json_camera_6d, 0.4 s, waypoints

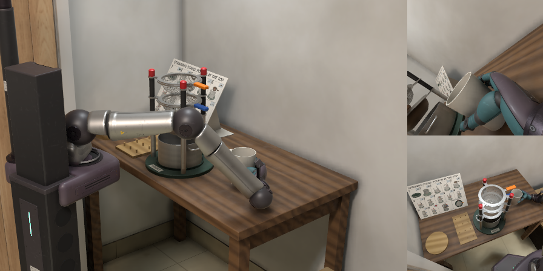R 141 105 2104, -64 -26 73, 77 -25 59, 96, tips 15 -12 123, 21 106 124, 4 106 125, -13 107 121, -28 104 102. Base. Camera 937, 1 -93 -36
{"arm": {"position": [0.141, 0.105, 2.104], "rotation": [-0.035, -0.933, -0.359, 0.768, -0.255, 0.587], "gripper": 0.096, "thumb": [0.015, -0.012, 0.123], "index": [0.021, 0.106, 0.124], "middle": [0.004, 0.106, 0.125], "ring": [-0.013, 0.107, 0.121], "little": [-0.028, 0.104, 0.102]}, "base": [0.000, 0.000, 0.000]}

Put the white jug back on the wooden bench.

{"arm": {"position": [0.184, 0.109, 2.049], "rotation": [-0.035, -0.933, -0.359, 0.768, -0.255, 0.587], "gripper": 0.096, "thumb": [0.015, -0.012, 0.123], "index": [0.021, 0.106, 0.124], "middle": [0.004, 0.107, 0.125], "ring": [-0.013, 0.106, 0.122], "little": [-0.028, 0.104, 0.102]}, "base": [0.000, 0.000, 0.000]}
